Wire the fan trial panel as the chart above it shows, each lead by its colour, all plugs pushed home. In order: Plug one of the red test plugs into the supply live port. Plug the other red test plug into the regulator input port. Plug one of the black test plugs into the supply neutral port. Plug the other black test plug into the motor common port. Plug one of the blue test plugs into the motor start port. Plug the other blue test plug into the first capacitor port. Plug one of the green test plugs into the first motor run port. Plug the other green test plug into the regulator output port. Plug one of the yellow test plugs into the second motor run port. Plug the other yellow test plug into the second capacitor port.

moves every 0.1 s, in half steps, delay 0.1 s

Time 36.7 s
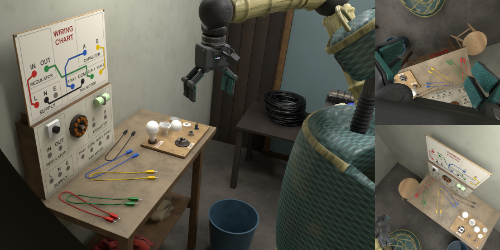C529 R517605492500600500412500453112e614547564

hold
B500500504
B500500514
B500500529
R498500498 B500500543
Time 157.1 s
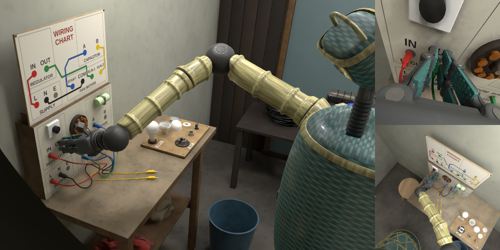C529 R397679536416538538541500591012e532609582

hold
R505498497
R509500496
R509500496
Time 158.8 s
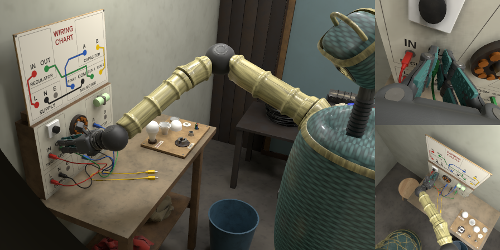C529 R397679536416539538541500591011e532609582

R491500506
R493500503
R500500500
R507500497
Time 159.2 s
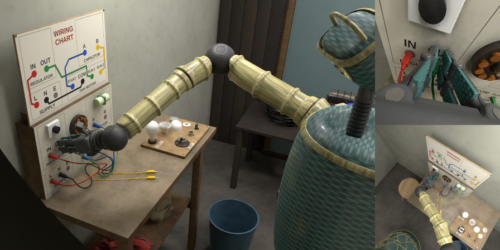C529 R397679536416538538541500591011e532609582

R509500498
hold
hold
R507498495500502498515
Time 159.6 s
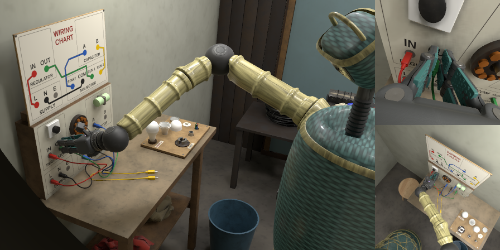C529 R397679536415537538541500591011e532610582

hold
R504498499500500500500
R500500500
R511498496498494498500
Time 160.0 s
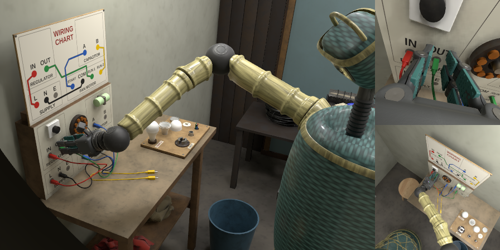C529 R398679535415537538541500591026e532609582

R532490484499482496500
R557484479499468496500
R578482475499454494500
R593484474499446494524
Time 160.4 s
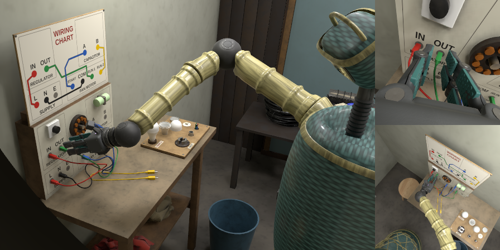C529 R407677532411540523525500597026e539606589

R597482472499442496500e601472579
R597486474501442496500
R598486479501442496500
R593490482501440496500
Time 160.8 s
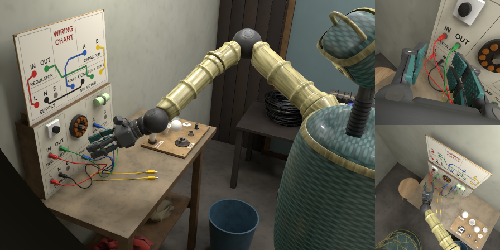C529 R428673526411542485483498599050e559601605

R584496490503436495500
R572502496505432493500
R558508505506432491500
R548514514508430489500
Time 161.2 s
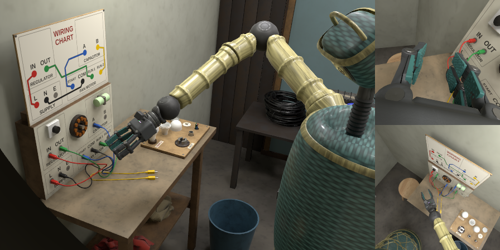C529 R445672524429546448440497580050e576594613

R541518520511430488500e483464470
R536522525513430488500e465484471
R531526531514428491500
R526530532516428493500
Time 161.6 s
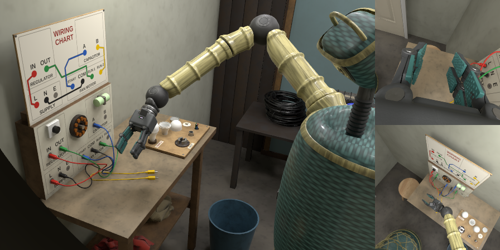C529 R454676529466556424408498539050e574587608

R522532533519430496500
R519532536519430498500
R517534538518430500500
R515536540520430502500e433524458
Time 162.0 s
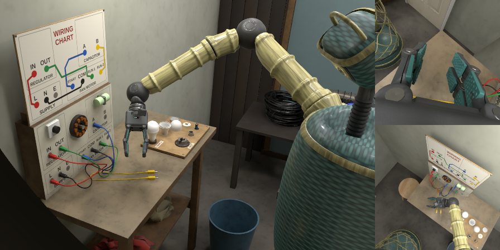C529 R459683537508566425401498487050e561589600

R515536540520430504500e439524459
R513536537519432508500
R515538540516430509500
R516538542516430511500
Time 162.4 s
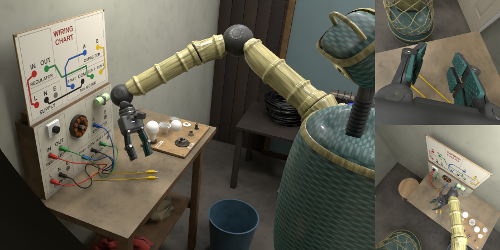C529 R462691546538576448420498440050e548594592

R518540542514430513500e474504475
R520542543511430514500e485504485
R518544544511430516500e492500490
R517546540509434516500e497496495
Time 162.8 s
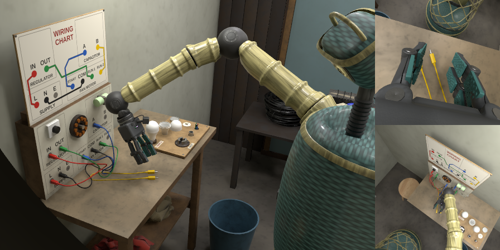C529 R466700555549584478461499408050e543595587

R516546532505436515500e500498500
R512546523502444513500e504500503
R508538512502460511500e502502502
R505526505501476506500
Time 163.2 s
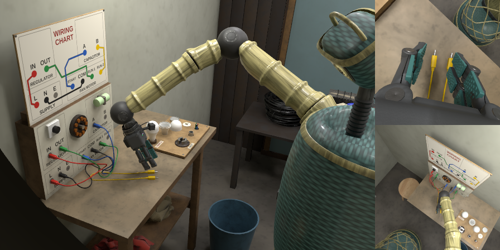C529 R469710562544590501504499400050e543595587

hold
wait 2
R500500498
hold
hold
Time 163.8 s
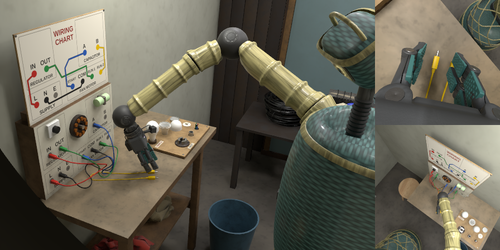C529 R470713562542591505511500401050e543596587

hold
R500498498
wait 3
R504518501500496500476
R506532499500494500500
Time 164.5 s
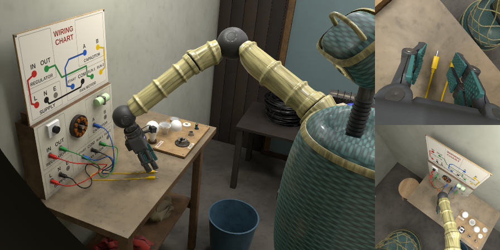C529 R470712562542591505511500401050e543595587

R506530499500496500500
R504520501
hold
hold
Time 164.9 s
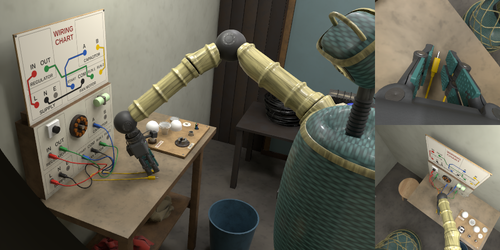C529 R471718562542591506514500401026e542598587

R500500498500500500485
hold
hold
hold
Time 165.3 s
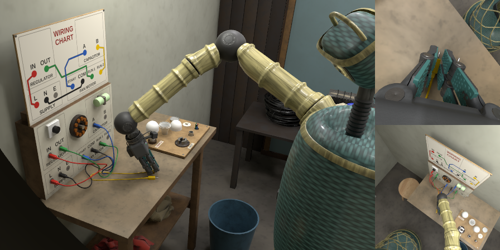C529 R471719562542591506514500401012e542598587

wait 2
R503484496500512500500
R507472493500526500500e518486512
R522474492500542500500e528484522
R537486489500556500500e539480528
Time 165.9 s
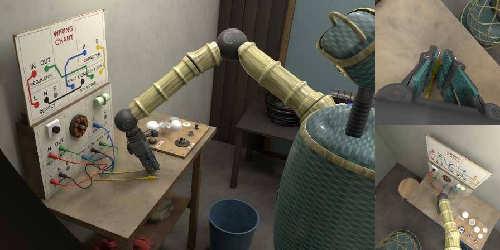C529 R472716561542591502505500400012e543596588

R545494489500562500500e545480531
R545498487500562500500e548482534
R543504488500562500500e548484534
R539512487498558500500e543488531
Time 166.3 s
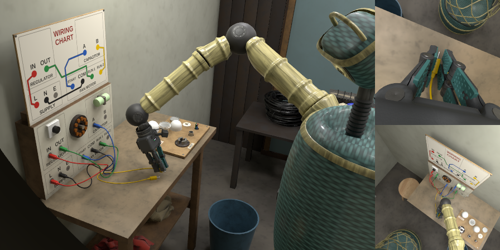C529 R481714558539591484461500408012e553592595

R527520489498544500500e528496522
R514524493498528498500e509510514
R502514498487512485500e495540517
R497502504475504473500e482566521
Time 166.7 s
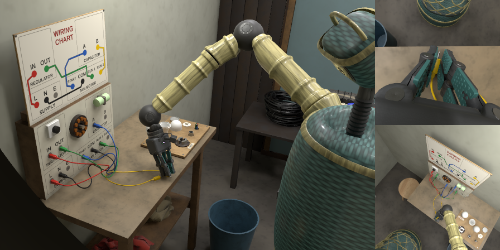C529 R487718556532590471433500426012e559591600

R493500507466500465500
R491500506463500460500
R491500504461500458500
R493502505461498460500e457604500
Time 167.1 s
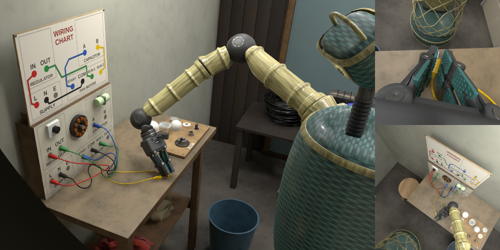C529 R486718557551571452431500428012e553607603

R495506507464498464500
R495508505471500470500
R498508500483500482500
R500508498493500495508
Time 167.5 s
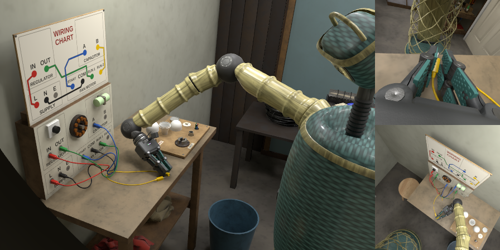C529 R484718559566541437431500427012e545627602

R501506496
hold
hold
R504506499500498500490
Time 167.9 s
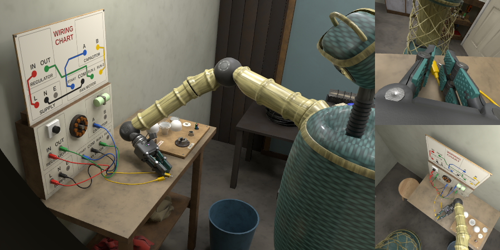C529 R484718559567537436431500428019e544629602

R502506498500498500490
R502506498502500500490
R503506496502500502494
R502506498500500502494
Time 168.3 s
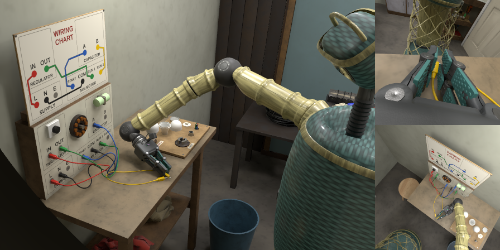C529 R484718559568537436431500427012e544629602

R502506498500500500494
hold
hold
R495482503504506503500
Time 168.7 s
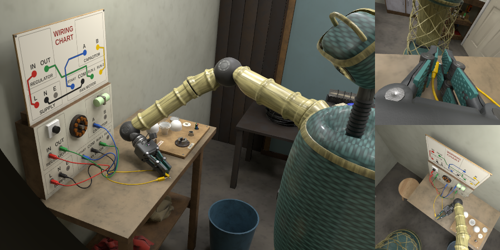C529 R484718559567537436431500428011e544629602

R488456510507516507500
R481432515510532510500e555440533
R477426512510550512500e577434546
R476434508512560513500e592430549
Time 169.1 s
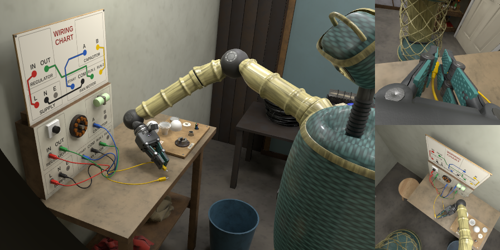C529 R481708561553544428419500441011e550621605

R475446503512564511500e597436546
R475454501513568507500
R477462504511570504500
R476470509507570504500
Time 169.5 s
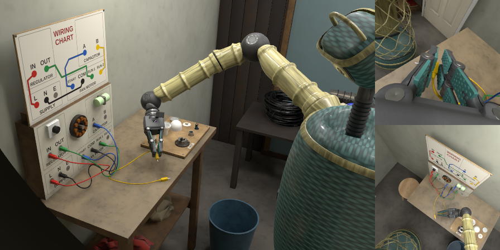C529 R475697562511554416401498486011e570606615

R472480517505570503500
R467490522502570502500
R468496526500570502500e569490524
R467502532498570502500e564502525
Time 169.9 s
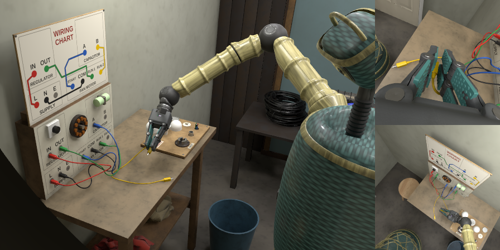C529 R469693566468556424407497537011e587598620

R466506536495570503500
R466512538495568505500
R466514540495568507500
R468518540494568509500
